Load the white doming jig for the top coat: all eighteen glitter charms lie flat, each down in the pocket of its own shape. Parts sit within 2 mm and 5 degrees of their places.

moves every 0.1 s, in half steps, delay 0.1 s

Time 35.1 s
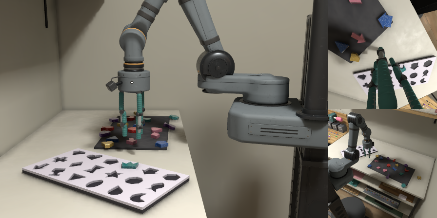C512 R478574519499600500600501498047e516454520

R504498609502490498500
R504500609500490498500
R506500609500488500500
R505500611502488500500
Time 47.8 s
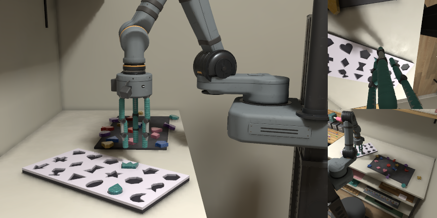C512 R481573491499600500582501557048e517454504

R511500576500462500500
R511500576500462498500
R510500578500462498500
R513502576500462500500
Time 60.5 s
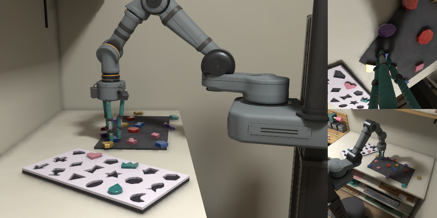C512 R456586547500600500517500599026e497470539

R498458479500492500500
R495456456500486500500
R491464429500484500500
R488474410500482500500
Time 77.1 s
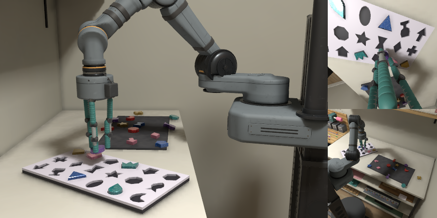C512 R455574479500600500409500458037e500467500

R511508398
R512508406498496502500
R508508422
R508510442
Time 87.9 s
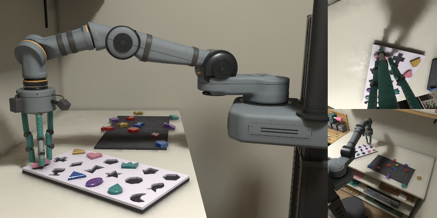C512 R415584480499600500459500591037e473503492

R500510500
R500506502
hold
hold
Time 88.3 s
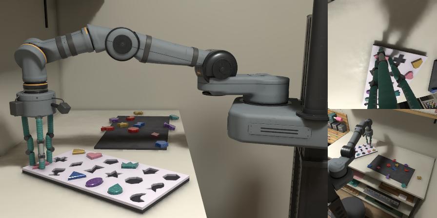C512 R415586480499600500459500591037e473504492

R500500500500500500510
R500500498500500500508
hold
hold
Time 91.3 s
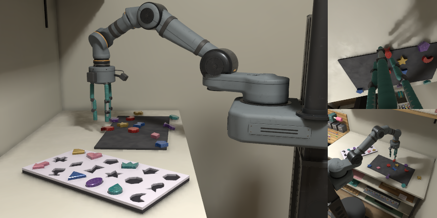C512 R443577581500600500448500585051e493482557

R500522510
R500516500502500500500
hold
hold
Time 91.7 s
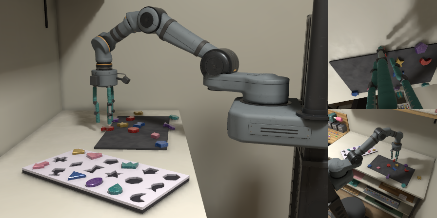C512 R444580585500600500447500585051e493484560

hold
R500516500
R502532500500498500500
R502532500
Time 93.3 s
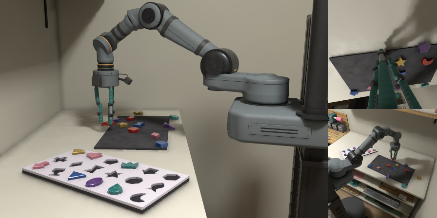C512 R446579580499600500442499582035e495480557

R541482402498482498500
R539486400498482498500
R537492400498480498500
R539494400498480498500
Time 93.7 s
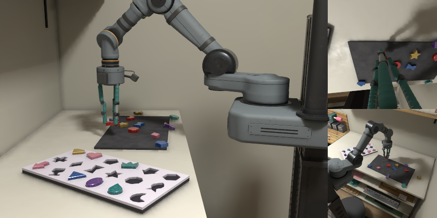C512 R454575560499600501432499573035e502468546

R539494400498482498500
R539496402498482498500
R537498402498482498500
R537498402498482500500
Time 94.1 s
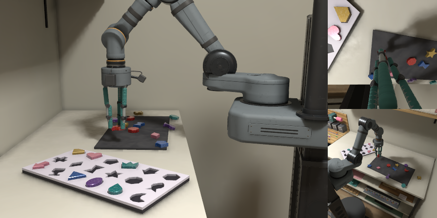C512 R462574538499600500422499562035e507461534

R539500400500482500500
R539500400500482498500
R539500400498480498500
R537502402498480498500
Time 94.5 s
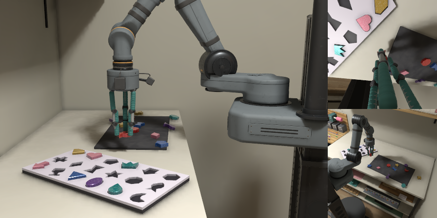C512 R470573516499600501414499551035e512457521

R539502402498482500500
R537502400498482500500
R539502400498482498500
R537504402500482498500
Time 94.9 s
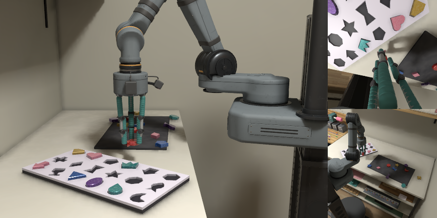C512 R479574495499600500408499539035e515456510

R537504402500482500500
R537504402498480500500
R539504402498480500500
R537506402498482500500
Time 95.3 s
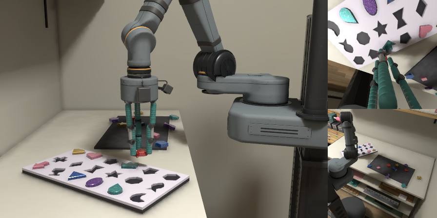C512 R487575473500600501403499525035e517456496

R536508405500482500500
R533508411500482500500
R527506428498484500500
R521508447498486500500
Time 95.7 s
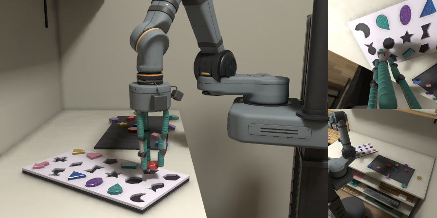C512 R494576452499600501401499512035e519458482

R510514471
R502520492498498500500
R498518500
R500512502
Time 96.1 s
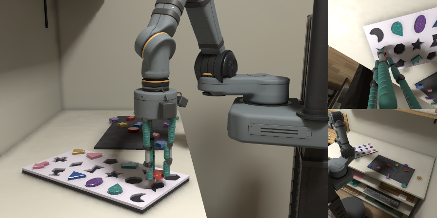C512 R497579445500600500400500505035e519460475

hold
hold
hold
R500508500500498500500
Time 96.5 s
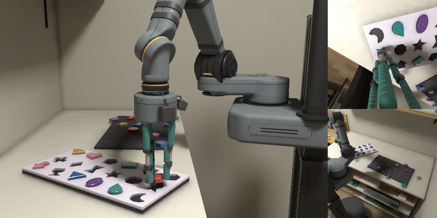C512 R497581445500600500400500505035e519460475

R500516498498496502500
R501518496
R500516498500498500500
R500512500
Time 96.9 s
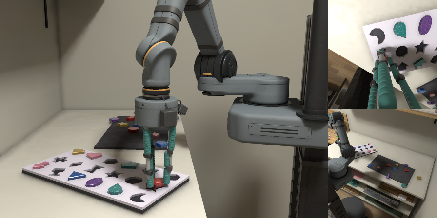C512 R497584445499600499400499504035e518461474

R498510500
hold
hold
R500502500500500500510
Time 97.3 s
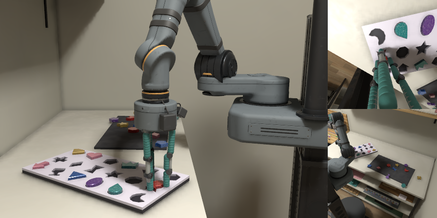C512 R497585445500600499400500503035e517463472

R500502500500500500508
hold
hold
hold
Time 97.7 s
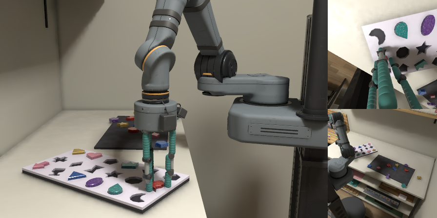C512 R497586445500600499400500503043e517463472

hold
R500484500500500500510
R501468504500502500500
R501460523500510500500
R502460547500520500500
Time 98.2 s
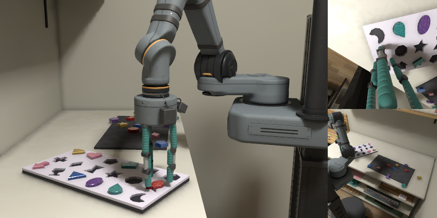C512 R497581445500600499400500505053e518461474

R501466574500526500500
R501476592500528500500
R503486603500528498500
R503492605502528498500
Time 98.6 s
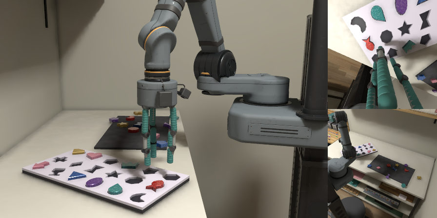C512 R498575462499600499403499524053e522455489

R503496605502528498500e514492581
R501498602502528498500e512498586
R502498607500528498500e515500583
R503500605500528498500e518500579
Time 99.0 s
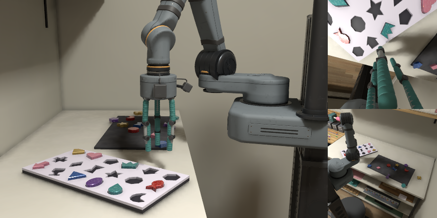C512 R498574485499600499410500544053e526453506

R503504601502528500500e519504574
R503504603502528500500e520504570
R503504605500528500500e521506568
R501506602500528498500e519508563
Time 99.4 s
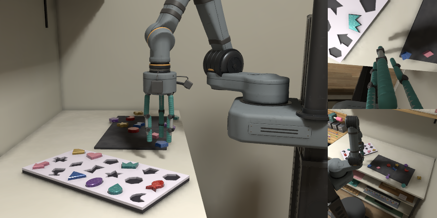C512 R499574507499600499421500562053e530453523

R500510598502528498500
R501510590502528500500
R501510574502524500500
R501510555502520500500
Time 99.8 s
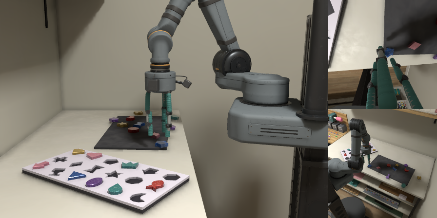C512 R499576528500600499436500577053e533455535

R500518531502512500500
R500522510
R500516500
hold
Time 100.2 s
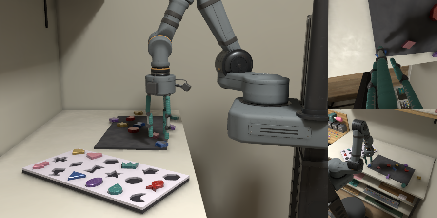C512 R499580534500600500441500581053e531456539

hold
hold
R500516498
R499530496500498500500
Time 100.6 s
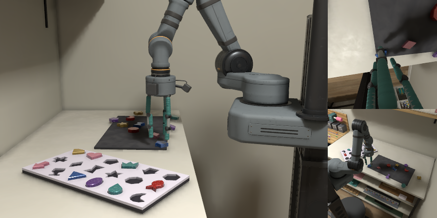C512 R499581534500600500441500581053e531456538

R498530498e480520498
R500518500500500500480e495518503
R502510500e500508502
hold
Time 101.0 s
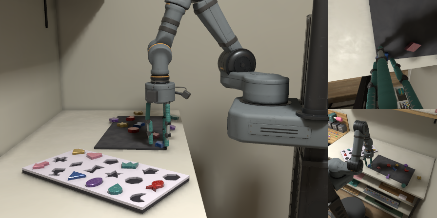C512 R499586533500600501441500581051e527460538

R498502500
hold
hold
hold
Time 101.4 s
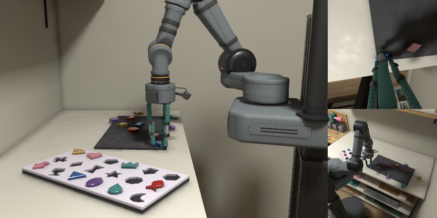C512 R499586533500600500441500581038e527460538

R500500500500500500493
R500500500500500500504
hold
hold
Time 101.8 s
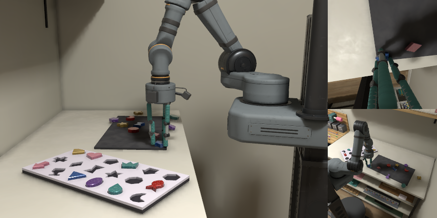C512 R499586533500600500441500581038e527460538

R500484500500500500490
R500470500500498500500
R500464500500482500500
R500470500500464500500
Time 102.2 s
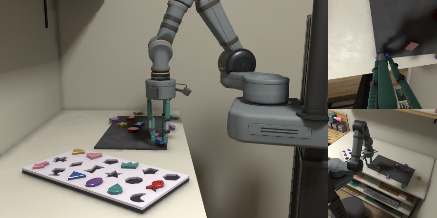C512 R499582533500600500439500579038e529458538

R500482500498432500500
R500494500498404500500
R500500500500392500500
R499498496500394500500
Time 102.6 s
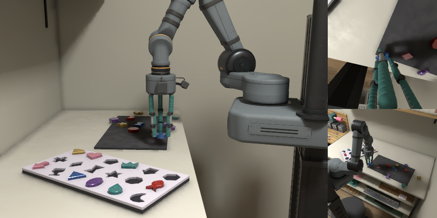C512 R499579533500600500406500534038e533456539

R497488475500422500500
R494476452500450500500
R493476427500462500500
R490484410500462500500
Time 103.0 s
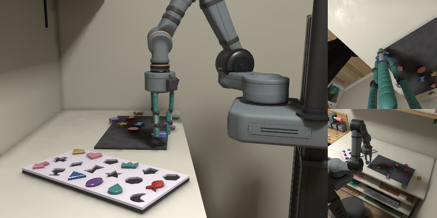C512 R498575526499600500402499482038e534455537

R490494404500462498500
R490498402500462498500
R490500404498462500500
R490502402498462502500
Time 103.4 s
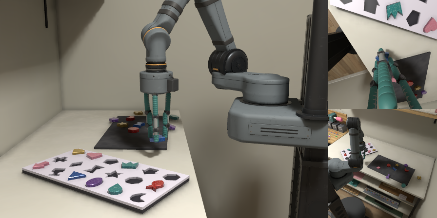C512 R496574505500600501411501455038e530455526

R490504402498462500500
R490506404498462500500
R489508408498464500500
R491510414498464500500
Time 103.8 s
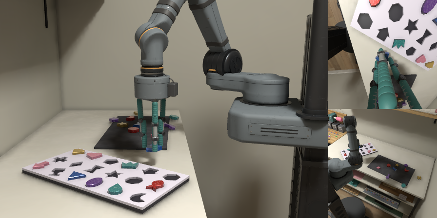C512 R494575484500600501428501431038e525458512

R492510429498468502500
R495510448498474502500
R498516473498484502500
R499520494
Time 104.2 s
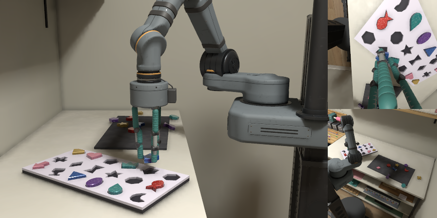C512 R493577470500600500444500417038e521461501

R500518500
R500512500500500500500
hold
hold
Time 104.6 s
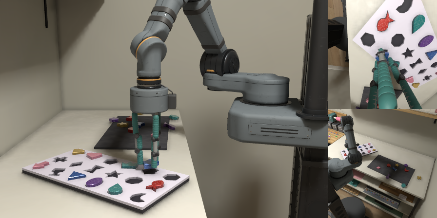C512 R493581470500600500445500416038e519463499

R500500502
hold
hold
hold
R500508500500496500500
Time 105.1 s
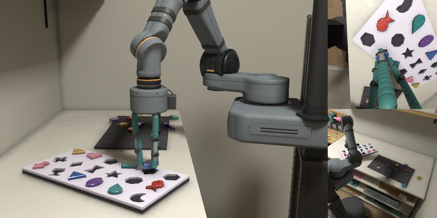C512 R492581470500600500445500416038e519463499

R500516500500494502500
R500518500
R500514500e500510500
R500512500
